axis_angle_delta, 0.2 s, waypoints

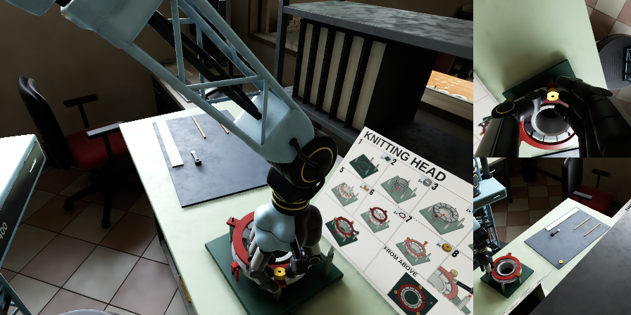R 657 -206 125, 0 0 -100, -96 27 0, 19, tips 0 -21 176, 30 16 178, 0 22 179, -30 16 177. Base. Camera 476 -516 632, 23 79 -57, 96 -28 0

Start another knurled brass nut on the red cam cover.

position: 0.0 0.1 0.5; rotation: 0.74 -0.31 -0.60 0.3; gripper: 0.4; thumb: 0.0 0.3 -0.1; index: 0.0 0.0 0.0; middle: 0.0 -0.6 -0.2; ring: 0.0 0.0 0.0
base: 0.0 0.0 0.0
